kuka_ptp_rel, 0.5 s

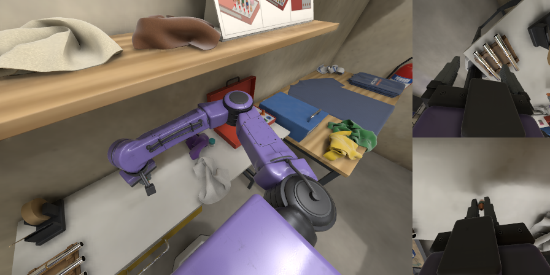R joints 97 27 84 113 -68 -98 105, 441 -9 61, 22 5 -97, 21 -98 0, 16. L joints 136 105 63 136 39 143 -162, 319 380 121, -1 0 -100, 64 -77 0, 94. Torso joints 671. Base. Head -38 48. Camera 113 -48 556, 53 -41 -74, -62 -79 0

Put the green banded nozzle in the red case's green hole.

R: PTP_REL {A1 4.10, A2 17.27, A3 2.57, A4 10.24, A5 7.03, A6 -4.84, A7 -2.51}
R: GRIP(0.2)
L: PTP_REL {A1 -0.01, A2 -0.04, A3 0.04, A4 -0.11, A5 0.01, A6 0.04, A7 -0.10}
